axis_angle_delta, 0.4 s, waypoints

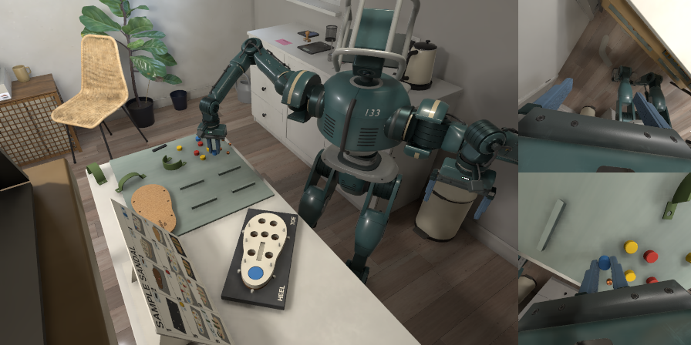R 193 -535 54, 1 0 -100, 41 -91 1, 21. L 258 343 252, 0 0 -100, 0 -100 0, 110. Base. Camera 1044 278 876, -64 -44 -63, -55 83 -2

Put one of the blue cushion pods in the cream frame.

right position: 8.2 11.4 3.6; rotation: 0.43 0.51 -0.74 0.7; gripper: 1.8
left position: 0.0 0.0 0.0
base: 0.0 0.0 0.0
